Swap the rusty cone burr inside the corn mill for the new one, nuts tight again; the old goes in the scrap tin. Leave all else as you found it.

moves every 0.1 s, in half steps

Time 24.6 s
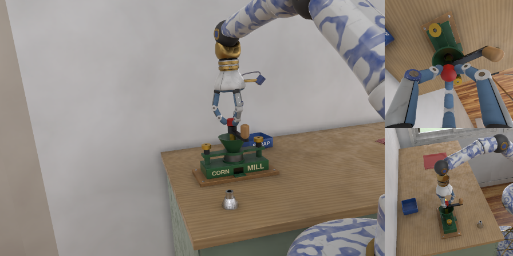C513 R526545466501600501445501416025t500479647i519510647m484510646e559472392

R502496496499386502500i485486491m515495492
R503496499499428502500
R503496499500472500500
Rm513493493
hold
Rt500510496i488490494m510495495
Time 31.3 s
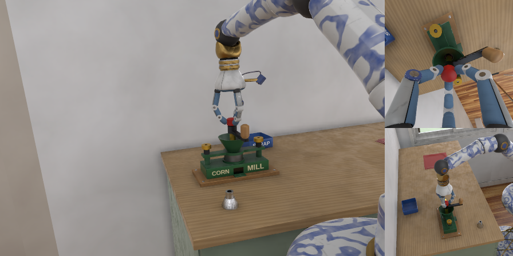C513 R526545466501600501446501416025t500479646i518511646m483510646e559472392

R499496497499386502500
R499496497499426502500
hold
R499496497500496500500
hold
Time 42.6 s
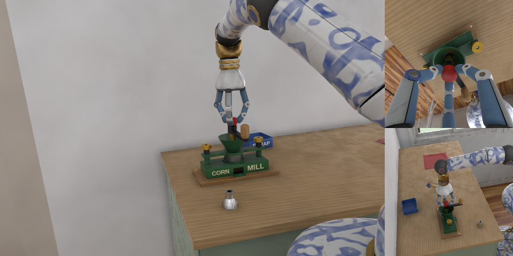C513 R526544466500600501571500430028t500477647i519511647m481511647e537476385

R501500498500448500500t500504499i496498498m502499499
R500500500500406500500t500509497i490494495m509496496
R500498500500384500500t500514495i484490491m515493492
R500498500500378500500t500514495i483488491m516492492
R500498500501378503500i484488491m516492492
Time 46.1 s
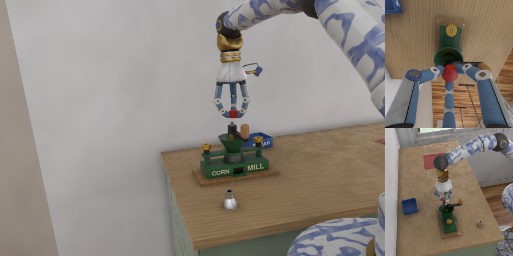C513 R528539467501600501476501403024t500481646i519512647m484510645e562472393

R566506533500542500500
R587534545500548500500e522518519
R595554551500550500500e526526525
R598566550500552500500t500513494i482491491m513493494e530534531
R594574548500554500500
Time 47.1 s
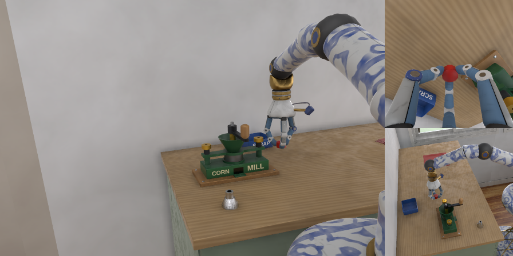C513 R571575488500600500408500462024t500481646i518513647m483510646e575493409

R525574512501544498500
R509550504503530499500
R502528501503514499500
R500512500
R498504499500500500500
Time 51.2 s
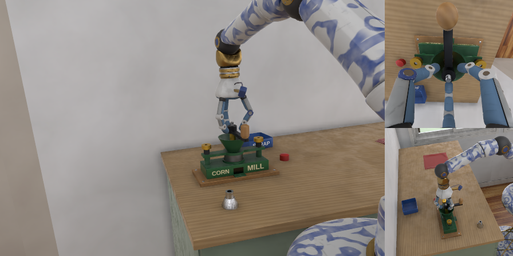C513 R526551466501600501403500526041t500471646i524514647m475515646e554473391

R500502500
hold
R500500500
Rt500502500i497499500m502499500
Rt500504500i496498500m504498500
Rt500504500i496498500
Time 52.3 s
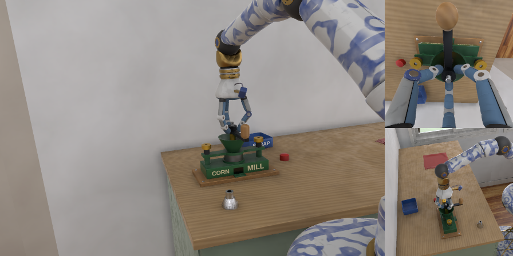C513 R526551466501600501404500526026t500479647i517510647m482511647e554472391

Rt500499500i500500499m504497500
Rt500507497i489493495m509495496
Rt500514494i481489490m516490491
R500496500t500516493i479488489m517490489
R500478500i481489489
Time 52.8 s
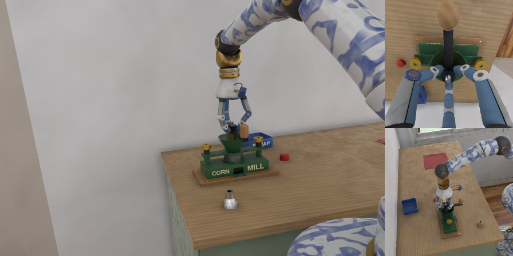C513 R526550466501600501404500527022t500479646i515509646m484509646e554473391

R500460500
R502448501t500518492i479487488m518489489
R504448500t500520490i477485485m520488487
R516460499t500522489i474484483m522487486
R533476495
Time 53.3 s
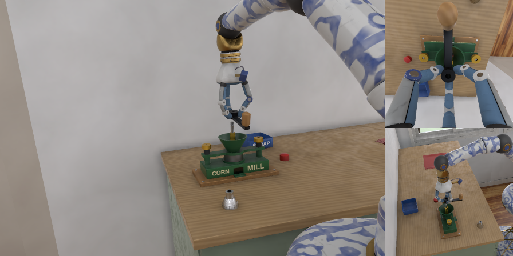C513 R528539466500600501404500527021t500479646i516509646m485509645e555470389

R560500490t500516492i481488488m515490491
R583522488t500517492i481487488
R595538489t500519491i478486486m518488489e533478482
R598546488498502499500t500521489i476484484m520487487
R594548487t500522488i475484482m521486486
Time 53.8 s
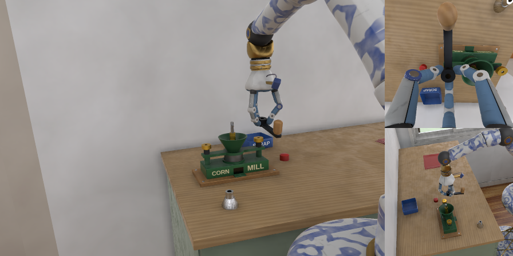C513 R551547463500600501404500528021t500479646i516509646m485509645e563465385

R594550487500502500500
R594552487
R594554488
R591556489498502499500
R592558488i476483483
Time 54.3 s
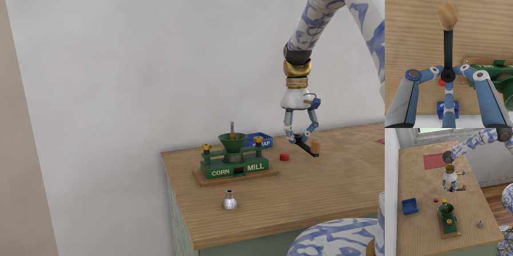C513 R575562460500600500404500529021t500480646i516509646m485509645e573464386

R589558489501502498500
R587560488
R583562488
R573562490500502500500
R549550494
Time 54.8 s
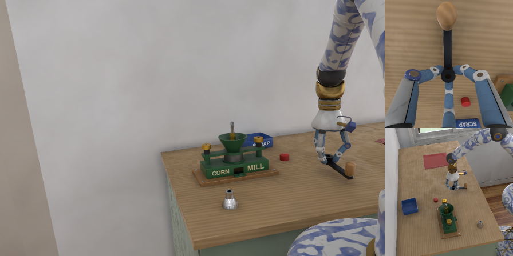C513 R597579457500600501405500530021t500479646i516509646m485509645e583469391

R526538497
R510528498
R503520499i476482483m520486487
hold
R498504499t500519490i479483485m518486488
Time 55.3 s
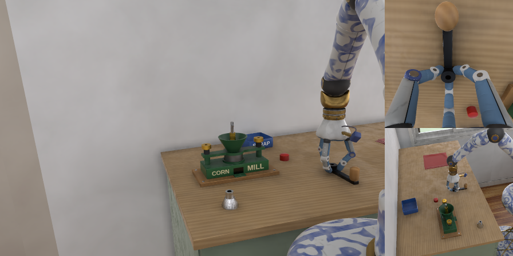C513 R599584457500600500405500530021t500480646i515509646m484510646e585472393

Rt500515493i484486489m514488491
hold
Rt500512495i488490493m511491494
Rt500504498i496496498m504497498
Rt500500499i500501500m500501500
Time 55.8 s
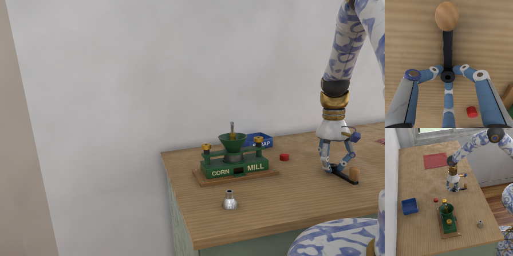C513 R599584457500600500405500530023t500478646i516509646m483510646e585472393

R500498500500502500500t500499500i501501500m500501500
Rt500499500i501501500m499501500
Rt500498500i502501500m498501500
R500494500t500495500i506503500m495503500
R501476498t500495500i506503500
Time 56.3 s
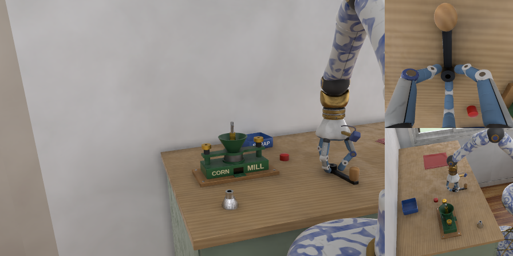C513 R599583457501600500405500531033t500474646i520512647m479512647e585472393

R498454499t500497500i505503500m496502500
R479436501500508500500
R456428504500518500500
R429424505500526500500
R410424504500528500500
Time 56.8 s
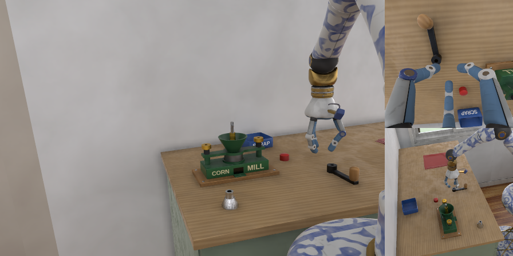C513 R588566457501600501410500544039t500472646i524514647m477514647e579465387

R399428504498528499500
R394432506497528501500
R392438505499528502500
R389442506500528500500
R387446505500530500500
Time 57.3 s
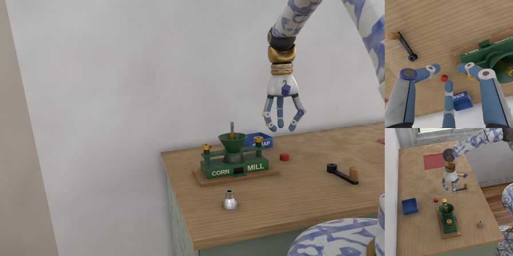C513 R559549459501600501425500566039t500472646i524514647m477514647e567461381

R385452506499532502500
R383458505499532502500
R380464506500530500500
R378474507500530500500
R379486508499530502500
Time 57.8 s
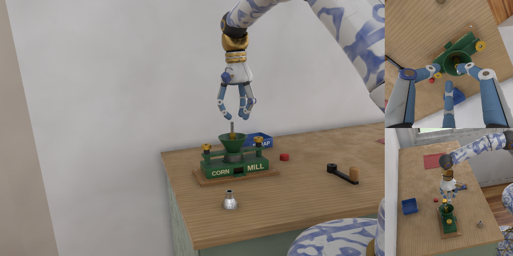C513 R527539460501600501447500584039t500472646i524514647m477514647e554465383

R387504507499530502500
R398524506500528500500
R421550503500528500500
R446564502502526501500e461532508
R473560501501526503500e472520503
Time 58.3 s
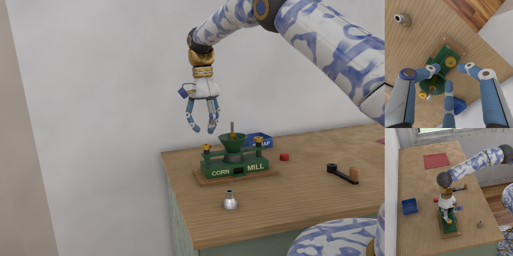C513 R506550462501600500469500595039t500472646i524514647m477514647e541477388

R489546499501524503500e486510502
R500526500502516501500
hold
R500498500500500500500
hold
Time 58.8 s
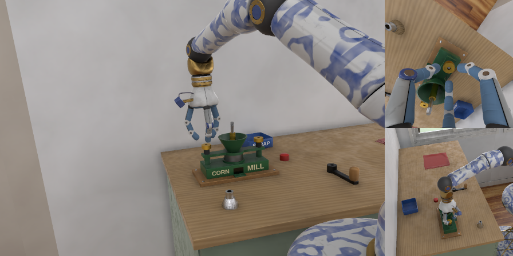C513 R505554462501600500479500598039t500472646i524514647m477514647e539478389

hold
R500518500502494496500i499500500
R500534500502488492500t500501500
R500534500501490494500
R502524501
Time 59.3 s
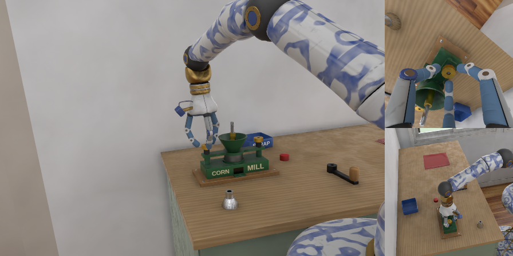C513 R505560462504600501473500596038t500473646i523514647m477514647e537480389

R502512501
Ri501500500
hold
hold
R501498498500498500500t500502500i497498500m502498500
R500498500t500504500i496497500m504497500
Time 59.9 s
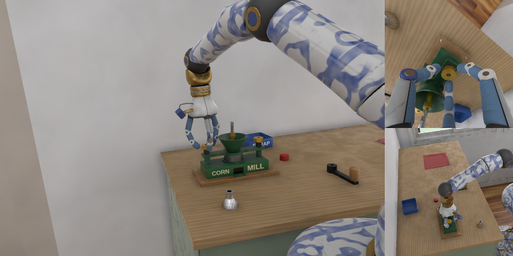C513 R505561462504600501473500596037t500474646i523513647m477513647e537481389

R500498500500496500500i496497500m504497500
Rt500504501i495497500m505498500
R500498500500496500500t500504501i495498500m505498500
R500498500500488500500t500502500i495498500m505498500
R502500501498450499500t500502499i498499499m502499499
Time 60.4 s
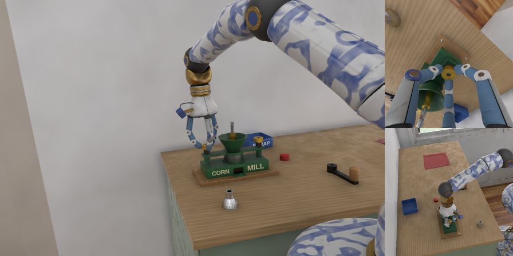C513 R505561462504600501467500595026t500478647i518510647m482510647e537480390

R502500501496410498500t500508496i491494495m509495495
R500500500496388500500t500514494i484489490m517491491
R501498498496384500500t500517492i480485487m520489488
R501498498496384500500i481485488m519490489
R501498498496384498500m519490489
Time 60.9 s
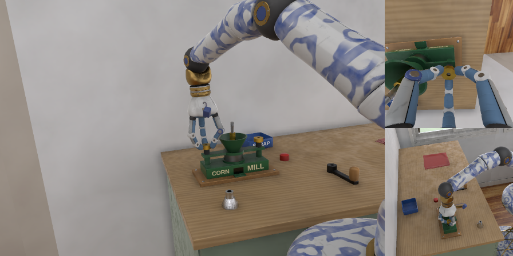C513 R505561462504600502404504529022t500480646i515511646m484509646e542480392

R503496499496382498500i483484488
R503496499494382499500
R502496501494384499500
R502496501496384500500
R504496500496384498500
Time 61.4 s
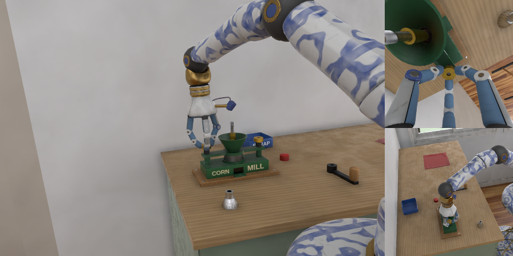C513 R505561462504600501429504430022t500480646i516511646m484510646e547481395

R504496502496384498500
R504496502496384500500
R504496502496390500500t500515493i483483488
R504496502498430499500
R503496504498474499500
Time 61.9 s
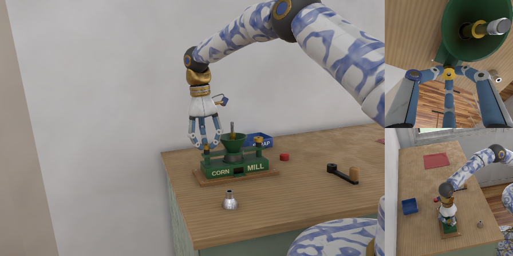C513 R505561461504600502514501401022t500480646i516511646m484510646e551482398

hold
Ri483482487
Rt500511495i485488491m514492493
Rt500504499i495495498m505497498
R503496504503512499500t500499500i501500500m499500500
R504494502503552499500i501500500m499500500
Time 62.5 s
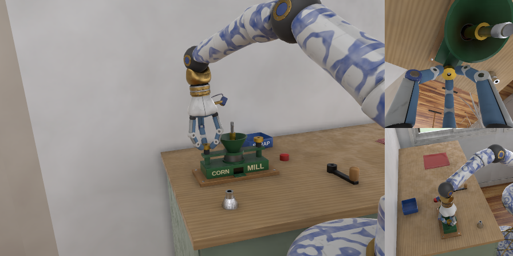C513 R505561462504600501514501401025t500480646i517512647m483511647e551482398

R504492502504594500500t500498499i501500499m499500499
R502492501504614500500t500498499i502501499m499500499
R500494500504618500500t500497500i503502500m499500499
R498498499504618500500
R500500500504618500500
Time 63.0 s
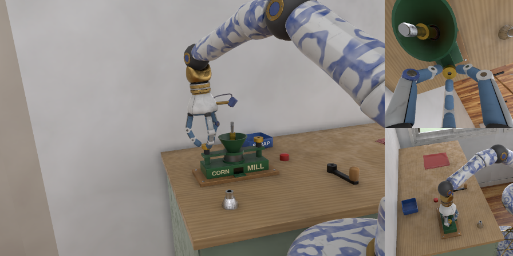C513 R505559462505600501426504433031t500476646i520513647m481512646e547480395

R500500500506618501500i502500500m499500500
R500498500506618501500m498500501
R500500500504618500500t500499501e475500486
R500502500504618502500
R500502500504616502500t500499500
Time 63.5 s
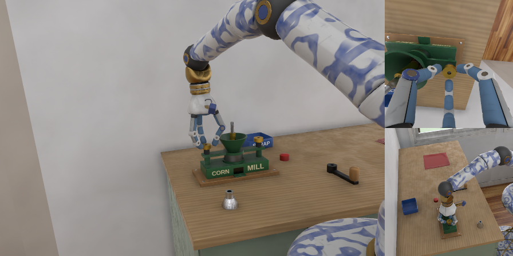C513 R505560462505600501406504534034t500475647i522513647m479512647e542480392

R500502500504616500500
R500506500504618500500
R500508500504610500500
R501504498504570500500
hold
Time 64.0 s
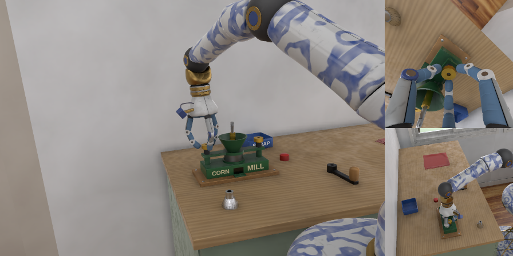C513 R505561462505600501471500596034t500475646i522513647m479512647e537480390

R500500500500504500500
hold
R502500501
Ri500499500
hold
Rt500504500i495497500m505497500
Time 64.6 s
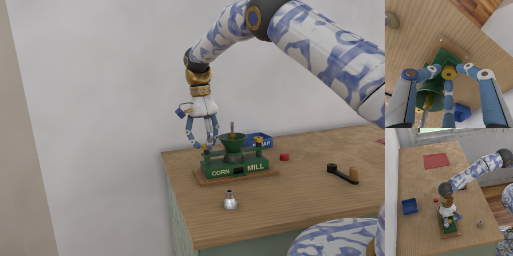C513 R505561462505600501473500596034t500475646i522513647m479512647e537481390

R500498500500498500500
R500498500500496500500t500504501i495497500m505497500
R500500500500496500500t500504501m505497500
R500500500500496500500t500502499i496497498m504498498
Rt500507496i490494495m510495495
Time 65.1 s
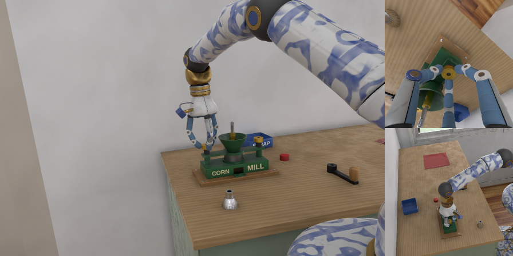C513 R505561462505600502470500595025t500479647i518511647m483509647e537480390

R500500500498472499500t500511494i484490491m515491491
R501498498497428501500t500513494i483490491m516491491
R501498498496396500500
R501498498496384500500t500511495i486491492m514492492
R500498500494382499500t500512494i485489491m516491491
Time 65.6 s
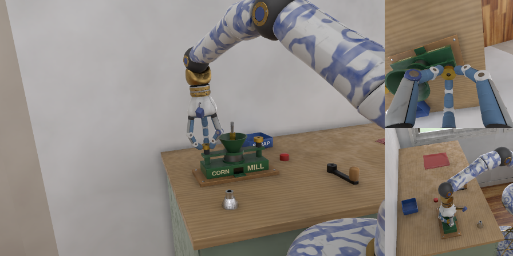C513 R505561462504600502412503548023t500480646i516511646m484509646e541480391

R503496499494384499500
R503496499496384500500
R503496499496382500500t500512495
R503496499496382498500
R502496501496384498500
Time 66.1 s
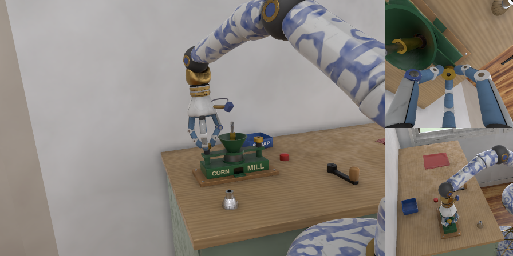C513 R505561462505600502416505446023t500480646i517511646m484509646e546480394

R502496501496384500500
R504496502494384499500
R504496502496384498500
R504496502496384498500
R502496501496408498500
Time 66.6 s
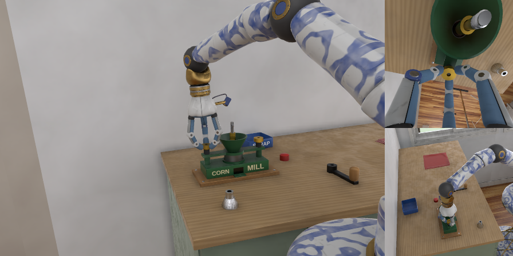C513 R505561462505600501504501400023t500480646i517511647m484510646e550481397

R501496503498454499500
R501496503500488500500i485487491m515490492
hold
hold
Rt500506498i492494496m508495497
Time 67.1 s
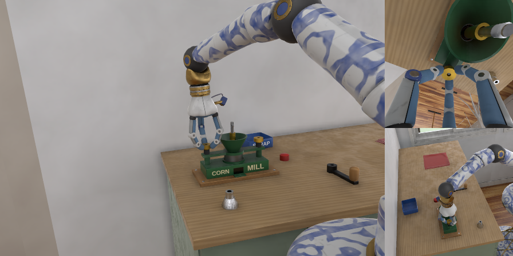C513 R505561462505600501516501401023t500480646i517511647m484510646e551482398

R503496504500512500500t500499500i499500500m501500500
R504494502502552501500i501501500m499500500
R502492501504594500500t500498499m499500499e481490484
R500492500504614500500t500498500i502501500m499499499
R500494500504618500500t500497500i503501500m499499499
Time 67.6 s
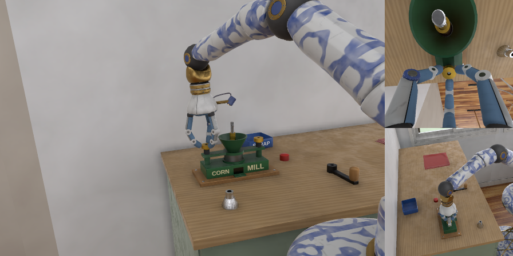C513 R505559462504600501452503413028t500478646i519512647m482512647e548481396

R500498500504618500500m498500499
R500498500504618500500t500499500i502501500m498500500
R500500500504618500500
R500500500504618500500m498501500
R500500500504618500500t500499500i501500499
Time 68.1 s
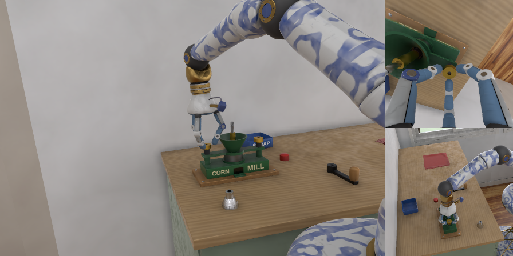C513 R505559462505600501400505502033t500476646i521513647m479512646e544480393

R500500500506618501500
R500502500506616501500
R500504500504616500500
R500506500504618500500
R500508500504610500500
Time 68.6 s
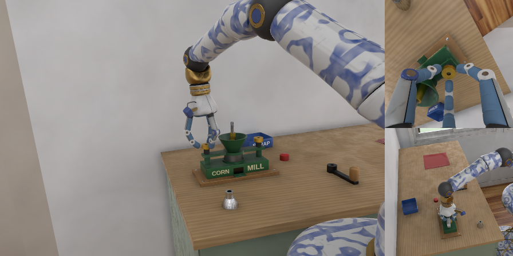C513 R505560462505600502453501588034t500475646i522513646m478513646e539480390

R501504498504570502500
R500502500502526501500
R500498500500504500500
hold
hold
Rt500502500i498499500m501499500
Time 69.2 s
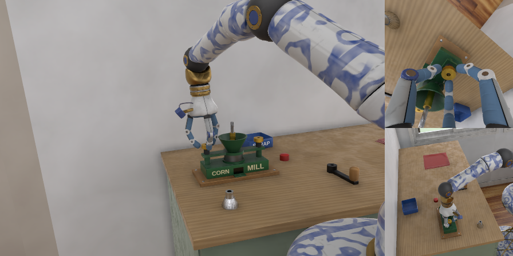C513 R505561462505600502472500596034t500475646i522513646m478513646e538480390

R500500500500498500500t500504500i497498500m503498500
R500500500500496500500i497498500
R500500500500496500500t500504500i497498500m503498500
R500500500500496500500t500499500i497498500m503498500
R502500501500488500500t500498500i496498500m503498500
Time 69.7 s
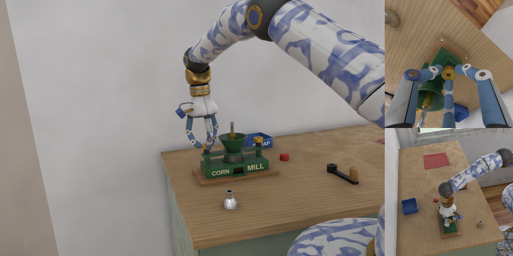C513 R505561462505600502469500595027t500477646i518511647m482511646e538480390

R502500501498450499500i501500500m504498500
R500500500496410500500t500505499i496497498m504498498
R501500498494388499500t500510497i490494495m509495495
R501498498496384500500t500513495i485490492m515493492
R500498500496384500500t500512495i484489491m516493492
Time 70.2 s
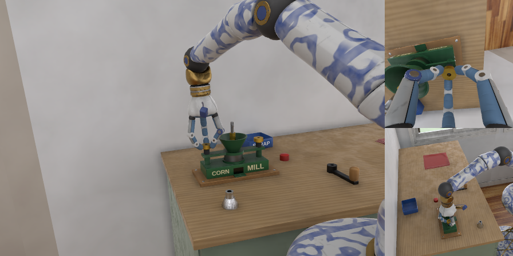C513 R505561462504600502408503539023t500480646i517511646m483508646e542480392

R500498500496384500500t500511495
R501498498494382499500
R501496498496382498500
R501496498496384498500e511500505
R501496498496384500500
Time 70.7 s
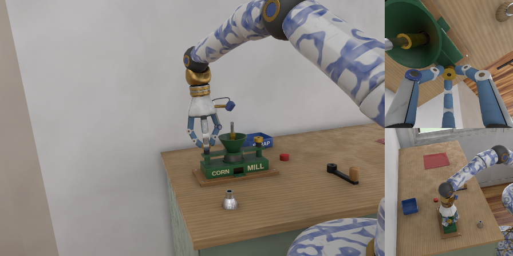C513 R505561462505600502422505438023t500481646i517511646m483508646e546480394

R503496499494384499500
R503496499494384499500
R503496499496382498500
R503496499496390500500
R502496501498430499500m516495492
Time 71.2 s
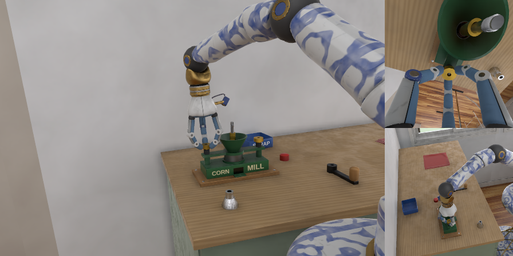C513 R505561462504600501511501401023t500481646i517511646m483508646e550482397

R504496502498474499500
hold
hold
Rt500507497i488491494m512496495
R502496501502512501500t500503499i496497498m504499498
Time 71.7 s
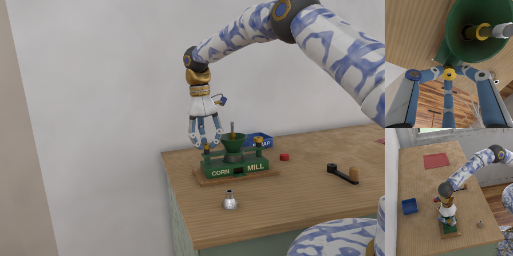C513 R505561462505600501516500401023t500481646i517512647m483509646e551482398

R504494502503552499500t500499500i501500500m499500500
R504490500504594500500t500499500i501501500m499500500
R503492499504614500500t500498500i501501500m499500500
R501494498504618500500t500498500i502502500m499500500
R499498502504618500500m499500499
